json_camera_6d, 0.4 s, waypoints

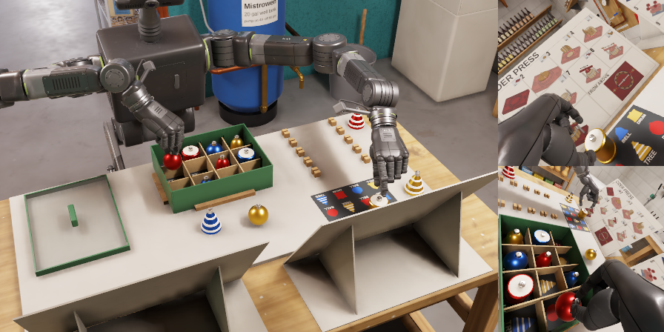R -189 -40 1405, 4 78 62, 92 22 -33, 1, tips 15 34 124, 16 56 126, 7 45 63, -10 43 56, -22 42 51. L 308 47 1349, 2 94 33, -3 -33 94, 30, tips 15 -16 124, 15 -77 126, 6 -44 74, -10 -40 66, -21 -39 60. Base. Camera 1852, -1 -78 -63
{"right": {"position": [-0.189, -0.040, 1.405], "rotation": [0.394, -0.583, 0.710, 0.918, 0.215, -0.333], "gripper": 0.001, "thumb": [0.015, 0.034, 0.124], "index": [0.016, 0.056, 0.126], "middle": [0.007, 0.045, 0.063], "ring": [-0.010, 0.043, 0.056], "little": [-0.022, 0.042, 0.051]}, "left": {"position": [0.308, 0.047, 1.349], "rotation": [-0.999, 0.032, -0.022, -0.031, -0.329, 0.944], "gripper": 0.030, "thumb": [0.015, -0.016, 0.124], "index": [0.015, -0.077, 0.126], "middle": [0.006, -0.044, 0.074], "ring": [-0.010, -0.040, 0.066], "little": [-0.021, -0.039, 0.060]}, "base": [0.000, 0.000, 0.000]}

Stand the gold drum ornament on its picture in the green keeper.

{"right": {"position": [-0.188, -0.004, 1.434], "rotation": [0.391, -0.583, 0.712, 0.920, 0.217, -0.328], "gripper": 0.000, "thumb": [0.016, 0.044, 0.122], "index": [0.017, 0.046, 0.123], "middle": [0.007, 0.045, 0.063], "ring": [-0.010, 0.043, 0.056], "little": [-0.021, 0.041, 0.051]}, "left": {"position": [0.308, 0.047, 1.349], "rotation": [-0.999, 0.032, -0.022, -0.031, -0.330, 0.944], "gripper": 0.029, "thumb": [0.015, -0.016, 0.124], "index": [0.015, -0.077, 0.126], "middle": [0.006, -0.044, 0.074], "ring": [-0.010, -0.040, 0.066], "little": [-0.021, -0.039, 0.060]}, "base": [0.000, 0.000, 0.000]}
